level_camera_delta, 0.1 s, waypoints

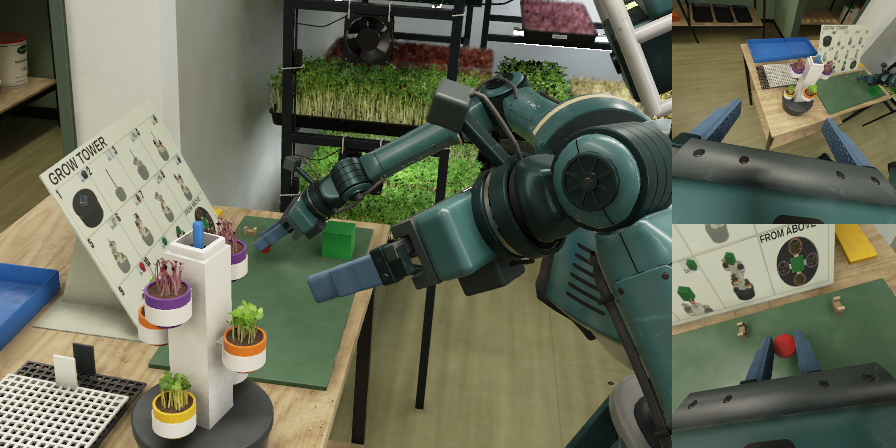R -104 690 1437, -73 66 15, 20 0 98, 28. L 43 298 594, -64 56 52, 63 0 78, 110. Base. Camera 737, 2 41 91, 100 -4 0

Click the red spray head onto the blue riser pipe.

R500470493500500500490 L500501500500500501500 B500500500
